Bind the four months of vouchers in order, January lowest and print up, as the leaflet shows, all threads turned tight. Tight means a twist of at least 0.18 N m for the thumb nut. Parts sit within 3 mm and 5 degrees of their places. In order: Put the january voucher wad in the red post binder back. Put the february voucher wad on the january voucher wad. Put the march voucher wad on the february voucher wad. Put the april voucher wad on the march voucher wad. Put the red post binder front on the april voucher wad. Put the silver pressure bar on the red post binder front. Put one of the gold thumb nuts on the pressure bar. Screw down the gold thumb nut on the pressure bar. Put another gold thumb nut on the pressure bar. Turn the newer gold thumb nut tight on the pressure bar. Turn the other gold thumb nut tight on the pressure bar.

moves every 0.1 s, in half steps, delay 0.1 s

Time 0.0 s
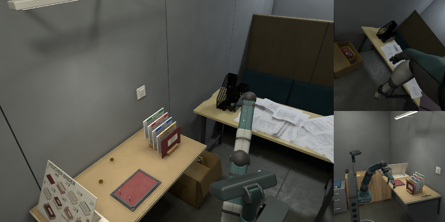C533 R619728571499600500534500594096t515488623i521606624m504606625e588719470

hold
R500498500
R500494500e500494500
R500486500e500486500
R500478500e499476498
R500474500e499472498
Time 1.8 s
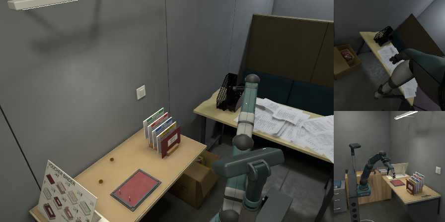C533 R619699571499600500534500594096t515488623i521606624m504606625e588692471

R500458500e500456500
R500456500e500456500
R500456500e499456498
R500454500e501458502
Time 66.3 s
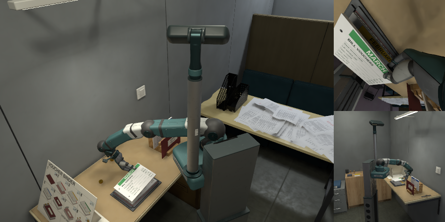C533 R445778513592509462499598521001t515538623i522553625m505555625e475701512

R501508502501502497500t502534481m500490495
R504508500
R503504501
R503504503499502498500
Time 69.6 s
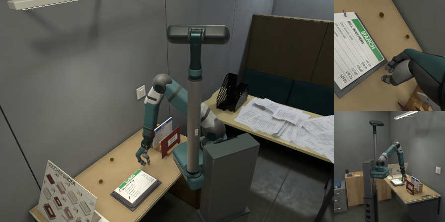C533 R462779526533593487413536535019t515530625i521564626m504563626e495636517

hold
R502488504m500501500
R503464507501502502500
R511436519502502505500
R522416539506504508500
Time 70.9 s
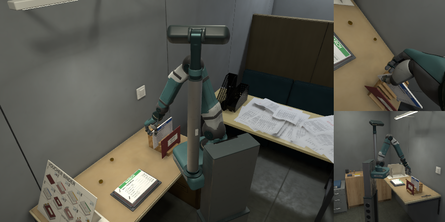C533 R477736555514599504414510551019t515530625i521564626m504564626e536608510

R562486619531512510500
R563496621533512509500
R560506615534512507500
R556518604532510503500
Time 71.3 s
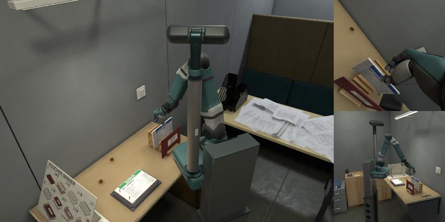C533 R489733579508597525419492558019t515530625i521564626m504564626e538610517

R547526584527508501500
R534528561520506500500
R523522538513504499500
hold
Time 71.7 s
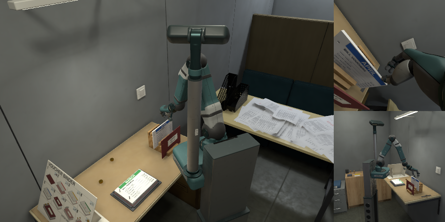C533 R497738594509592539422482560019t515530625i521564626m504564626e536614527

hold
hold
hold
hold
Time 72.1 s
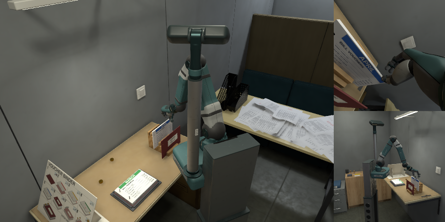C533 R498738596509591541423481560019t515530625i521564626m504564626e536615528

hold
R499500498500500500500
hold
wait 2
R502514499510502507500
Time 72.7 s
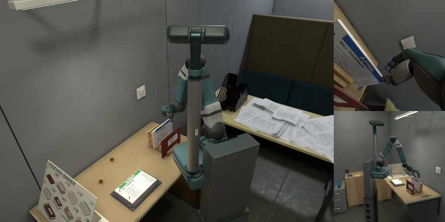C533 R498738595509591541422481560019t515530625i521564626m504564626e536615528

R501526497516502512500
R503536497517502514500
R501538497514502511500
R503536497510500507500
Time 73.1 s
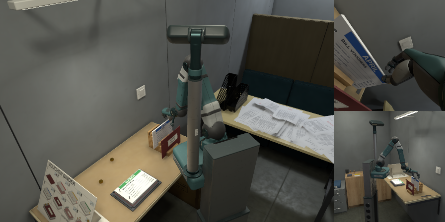C533 R498744595503587550425469559019t515530625i521564626m504564626e531621537

R501530497
R502518499
R500506500
hold
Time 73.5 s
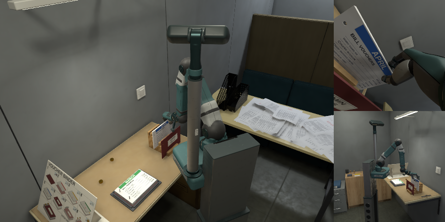C533 R498749595501585552426466558019t515530625i521564626m504564626e529625541

Rt500506500i500494500m500494500
hold
Rt500506500i500493500m500494500
Rt500506500i500493500m500494500
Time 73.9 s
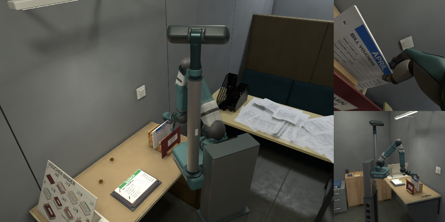C533 R498749595501585552426466558008t515535625i521558626m504559626e529625541

Rt500506500i500493500m500497500
Rt501508497i500494497m500497498
Rt503523490i499486493m500492495
Rt505535481i498478488m500488493
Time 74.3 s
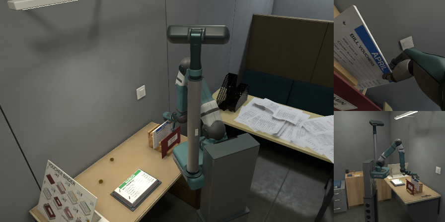C533 R498749595501585552426466558003t515538625i522554626m504557625e529625541

Rt506537479i497476487m501487493
Rt506537480i497475487m501486493
Rt506536480
hold
hold
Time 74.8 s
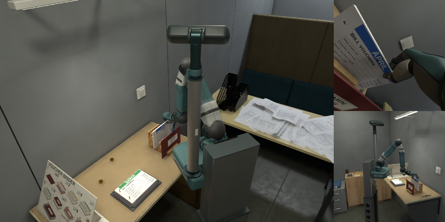C533 R498749595501585552426466558001t514539624i522554625m503557625e529625541

R497482503488500492500
R496466506477498484500
R495452504471498480500
R495442502471498480500
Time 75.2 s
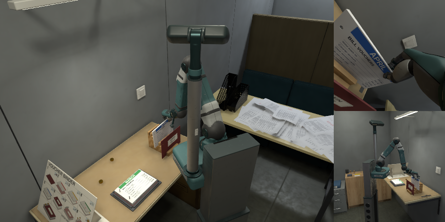C533 R498744596509591540423481560001t515539624i522554626m503556625e533618532

R495422502479498487500
R494404496486500493500
R481400473481496491500
R463410447467492486500
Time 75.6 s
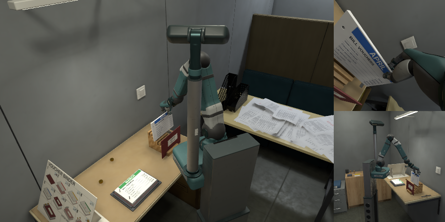C533 R496726594516595528421496561001t515539624i522554626m503555624e542609516

R440438420453490479500
R422470399446488472500
R415504389444486464500
R414530385447486460500
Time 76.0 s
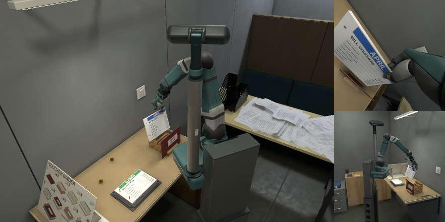C533 R483718574533594496418530549000t516539624i522554626m503554624e539608512

R414556387454486457500t505537479i497474486m501490495
R418574390461486456500
R422586395466486454500
R426590397472486451500
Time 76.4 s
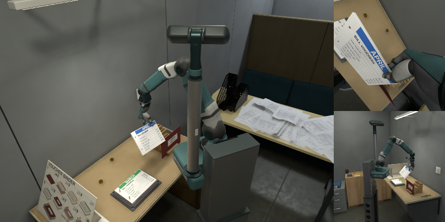C533 R467731551561575475430566526000t517538624i521554626m503553623e516620520

R429592400475486450500t503537479m502492497
R434594402479486448500
R435594404483486446500
R439594407487486447500
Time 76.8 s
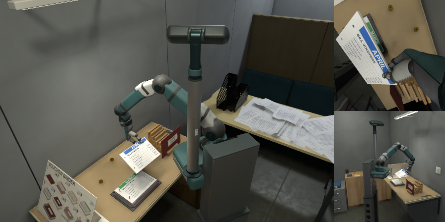C533 R453747530586543473457590508000t517538624i521554626m505553624e488647519

R445586417491488451500
R454576426496490458500
R467560445498492466500
R478544461499494474500t501538479i497473485m499494497
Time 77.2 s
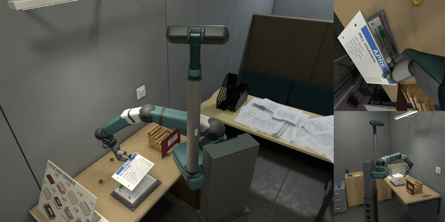C533 R442761514597514479486599502000t517538624i521554626m505552624e474685510

R491526480498496486500
R502512495
R505504502499500498500
R502500505
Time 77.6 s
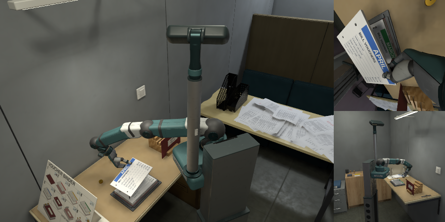C533 R440764511598507481493600502000t517538624i522554626m504553624e474698508

hold
R502500504
hold
hold
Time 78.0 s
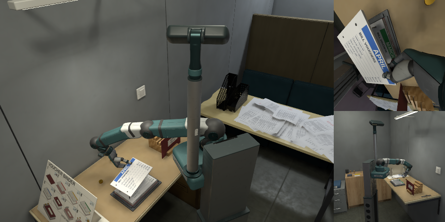C533 R440764511598507480493600502000t517538624i522554626m504553624e474699508

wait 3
R502500504t500538479
hold
hold
R510512507503506497500
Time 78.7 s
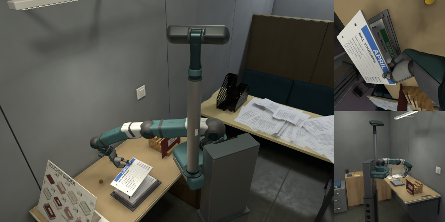C533 R440764511598507480493600502000t517538624i522554626m504553624e474699508

R517526508508510494500
R519534509510512493500
R516532506508510494500
R515522504507510497500
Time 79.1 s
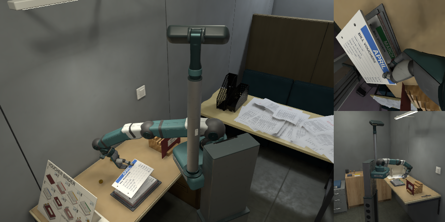C533 R443770512596505474497600507000t517538624i522554626m504553624e474702510

R517510503508510499500
R518506505507508501500
R518510505504506505500
R515514504503504507500
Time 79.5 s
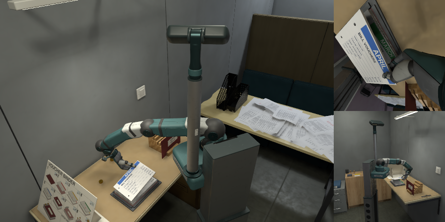C533 R446773512595506468499599513000t516538624i522554626m504553624e474695511

R514514502503502507500t499537479
R512514503503502507500
R506514504503502507500
R498508505502502505500
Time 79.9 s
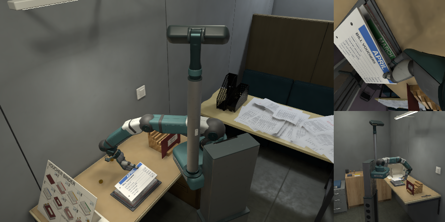C533 R449776512593511466494599516000t515539624i522554626m504554625e474689512

R495502504501502502500
R502500504
R509500505500502500500
R512498501
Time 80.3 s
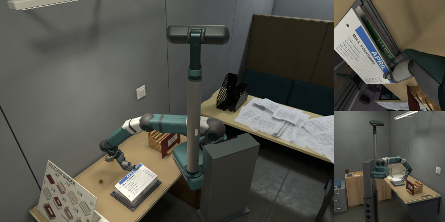C533 R449777513593513465493598517000t515539624i522554626m504554625e474689512

R511498500
R505498498500500500500
R498498496
R496498500
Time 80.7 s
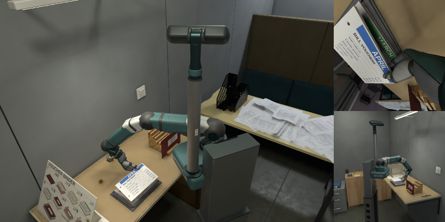C533 R450777512593513465493598518001t515539624i522554626m504555625e474687512

R497500503500502500500
R502500505
R506500504500502500500
R505498502500502500500
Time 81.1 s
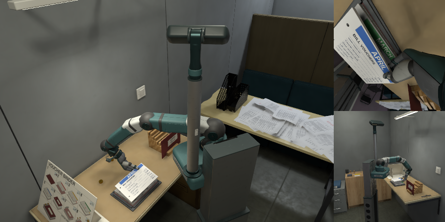C533 R450777512592513464493598519001t515539624i522554626m504555625e474687512

hold
hold
hold
R492498501
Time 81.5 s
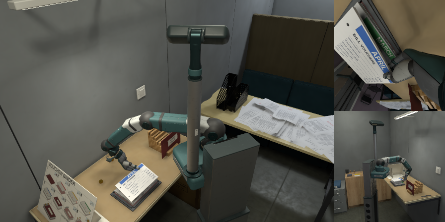C533 R450777512592513464494598519001t515539624i522554626m504555625e474687512

R483498501499500503500
R479498503
R482500504499500503500
R486502504t502537479i497473484
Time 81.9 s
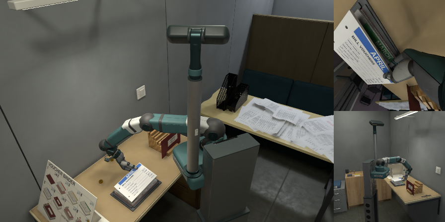C533 R446777512592515464492598520000t514539624i522554626m504555625e474690511

R488502503498500501500
R493504503
R495506502498500501500
R501504502
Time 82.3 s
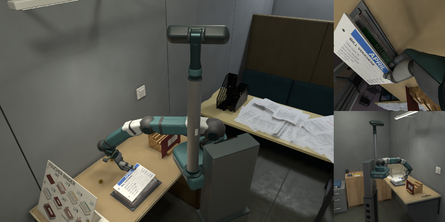C533 R444778512592515465491598519000t514539624i521554625m504555625e474694511

R508504503
R512504503499502498500
R512504503
R505504502
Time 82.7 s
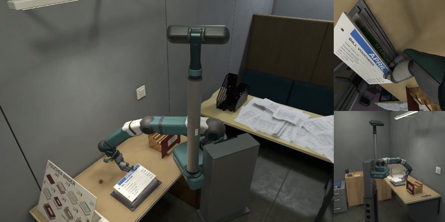C533 R446779512592514465492598519000t513539624i521554625m504555625e474694511

R497502503
hold
hold
hold
